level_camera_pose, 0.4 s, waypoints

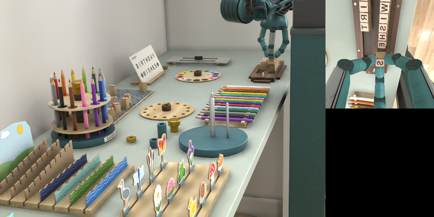R 355 432 1863, -7 100 7, 69 10 -72, 14, tips 0 -16 153, 15 9 152, -10 6 152. Base. Camera 515, -2 31 95, 100 6 0
R589608716493600507569510428014t500500500i500500500m500500500 B500500500

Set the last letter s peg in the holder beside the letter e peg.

R589613714492599507565510425000t501510495i490488493m504500498
